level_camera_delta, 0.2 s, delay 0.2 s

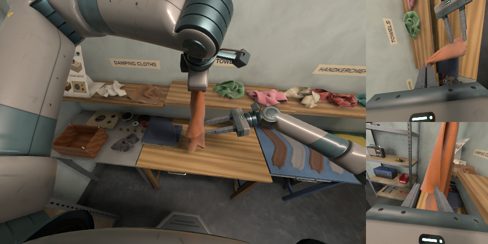R 115 443 368, -95 30 2, 2 1 100, 48. L 49 233 405, 7 74 66, -7 67 -74, 3. Base. Camera 1613, 0 74 67, 100 0 0

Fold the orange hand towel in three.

R498501500500500500500 L500500500500500500497 B500500500
